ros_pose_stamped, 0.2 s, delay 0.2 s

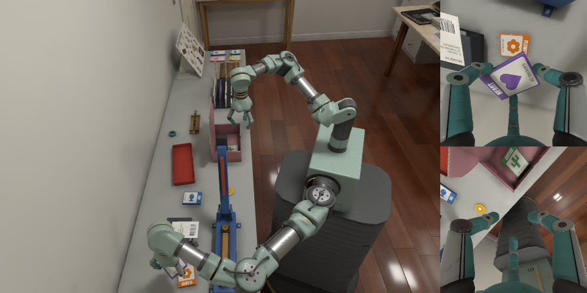R 444 -118 283, -3 0 -100, -85 -53 2, 57, tips 0 -37 146, 32 18 146, -32 18 146. L 477 547 147, 7 -7 -99, -90 43 -10, 76, tips 0 45 147, 41 -24 146, -40 -23 146. Base. Camera 75 892 1175, 32 -65 -69, -92 -38 -7
right_pose: {position: {x: 0.4438, y: -0.1180, z: 0.2827}, orientation: {x: 0.875, y: -0.485, z: -0.013, w: 0.005}}
right_gripper: {position: 0.0574}
right_thumb: {thumb_x: 0.0000, thumb_y: -0.0368, thumb_z: 0.1464}
right_index: {index_x: 0.0318, index_y: 0.0181, index_z: 0.1464}
right_middle: {middle_x: -0.0319, middle_y: 0.0181, middle_z: 0.1464}
left_pose: {position: {x: 0.4766, y: 0.5467, z: 0.1474}, orientation: {x: -0.530, y: 0.846, z: -0.050, w: 0.012}}
left_gripper: {position: 0.0762}
left_thumb: {thumb_x: 0.0000, thumb_y: 0.0448, thumb_z: 0.1465}
left_index: {index_x: 0.0408, index_y: -0.0239, index_z: 0.1464}
left_middle: {middle_x: -0.0400, middle_y: -0.0233, middle_z: 0.1465}
base: {forward: 0.0000, left: 0.0000, turn_left: 0.000}

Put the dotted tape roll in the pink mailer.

right_pose: {position: {x: 0.4439, y: -0.1188, z: 0.2824}, orientation: {x: 0.875, y: -0.485, z: -0.013, w: 0.005}}
right_gripper: {position: 0.0579}
right_thumb: {thumb_x: 0.0000, thumb_y: -0.0367, thumb_z: 0.1465}
right_index: {index_x: 0.0322, index_y: 0.0182, index_z: 0.1465}
right_middle: {middle_x: -0.0328, middle_y: 0.0184, middle_z: 0.1464}
left_pose: {position: {x: 0.4767, y: 0.5458, z: 0.1479}, orientation: {x: -0.530, y: 0.846, z: -0.050, w: 0.012}}
left_gripper: {position: 0.0616}
left_thumb: {thumb_x: 0.0000, thumb_y: 0.0376, thumb_z: 0.1455}
left_index: {index_x: 0.0256, index_y: -0.0186, index_z: 0.1436}
left_middle: {middle_x: -0.0243, middle_y: -0.0178, middle_z: 0.1435}
base: {forward: -0.0030, left: -0.0835, turn_left: 0.200}
